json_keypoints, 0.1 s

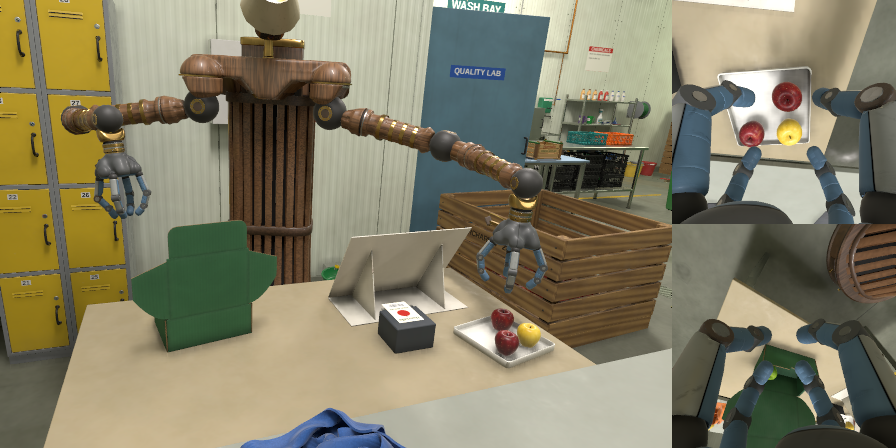R 489 -371 269, 13 17 -98, -16 98 15, 49, tips 0 -35 179, 35 0 179, 0 34 179, -35 0 179. L 645 780 169, 0 -1 -100, -95 32 0, 99, tips 0 59 179, 59 0 179, 0 -60 179, -60 0 179. Base. Camera 1857 249 682, -96 2 -29, 1 100 5
{"right": {"points": [474.1, -390.9, 386.3, 494.8, -404.7, 263.9, 483.6, -337.0, 274.1], "thumb": [0.0, -34.5, 179.2], "index": [34.9, -0.3, 179.1], "middle": [0.2, 34.4, 178.8], "ring": [-34.9, 0.5, 178.9]}, "left": {"points": [645.2, 781.4, 289.2, 588.1, 798.7, 169.2, 701.2, 760.7, 169.2], "thumb": [0.0, 59.3, 179.1], "index": [59.4, -0.3, 178.9], "middle": [-0.3, -59.7, 178.5], "ring": [-59.6, 0.3, 178.9]}, "base": [0.0, 0.0, 0.000]}

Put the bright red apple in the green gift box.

{"right": {"points": [474.2, -391.4, 386.1, 494.7, -404.7, 263.7, 483.7, -337.6, 273.9], "index": [35.1, -0.3, 179.2], "middle": [0.1, 34.1, 178.2], "ring": [-35.1, 0.5, 178.9]}, "left": {"points": [646.4, 789.8, 244.6, 589.7, 809.1, 124.6, 703.3, 771.2, 124.6], "thumb": [0.0, 59.9, 179.3], "index": [59.6, -0.4, 178.9], "middle": [-0.3, -59.8, 178.4], "ring": [-59.7, 0.3, 178.8]}, "base": [0.1, -0.2, 0.000]}
